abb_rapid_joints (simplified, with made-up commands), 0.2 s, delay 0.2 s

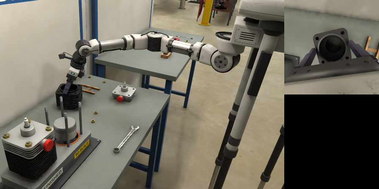R joints 16 90 -95 62 -97 66 26, 949 198 116, 35 14 -93, 38 -92 1, 107. Torso joints 669. Base. Camera 241 1099 695, 28 -83 -48, -93 -36 8
MoveAbsJ [16.0,90.2,-94.8,62.0,-97.4,65.9,25.8], v10, fine, tool0;
g_MoveTo 106.5;
Set_torso [668.7];
Set_base [0.0,0.0,0.0];

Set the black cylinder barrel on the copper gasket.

MoveAbsJ [16.1,90.2,-94.8,62.1,-97.4,65.9,25.9], v10, fine, tool0;
g_MoveTo 66.5;
